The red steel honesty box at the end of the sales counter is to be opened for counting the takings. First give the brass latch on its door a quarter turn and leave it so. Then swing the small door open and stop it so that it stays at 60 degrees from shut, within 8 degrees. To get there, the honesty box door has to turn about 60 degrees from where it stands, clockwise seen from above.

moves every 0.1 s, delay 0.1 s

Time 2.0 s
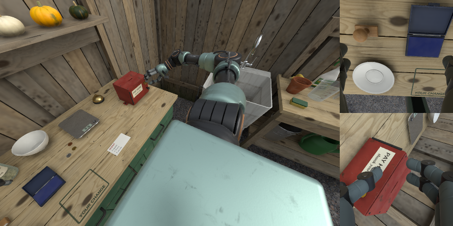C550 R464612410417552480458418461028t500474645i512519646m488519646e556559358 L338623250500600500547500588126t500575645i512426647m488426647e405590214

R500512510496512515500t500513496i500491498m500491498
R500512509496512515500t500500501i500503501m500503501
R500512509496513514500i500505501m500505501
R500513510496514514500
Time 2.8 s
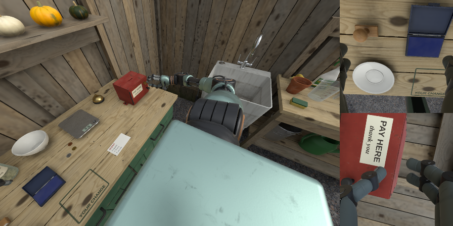C550 R463623421402516511483403484027t500477646i512522646m488522646e558582351 L338623250500600500547500588126t500575645i512426647m488426647e405590214

R503515510495516509500
R503515510494517509500
R502514508495516507500
R502512506496514506500
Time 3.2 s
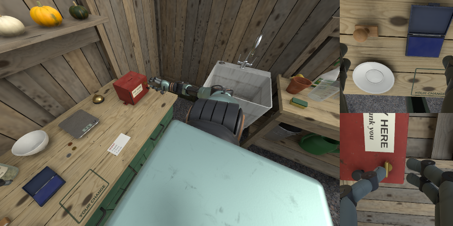C550 R464630426406505533493400495027t500477646i512522646m488522646e558591347 L338623250500600500547500588126t500575645i512426647m488426647e405590214

R502510505497511505500
R502507503497507504500
R501504501498504503500
hold
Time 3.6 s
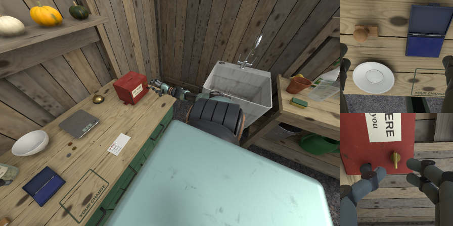C550 R464634429411501546499400500027t500477646i512522646m488522646e557597343 L338623250500600500547500588126t500575645i512426647m488426647e405590214

hold
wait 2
R501497498
R501496497
R501496497
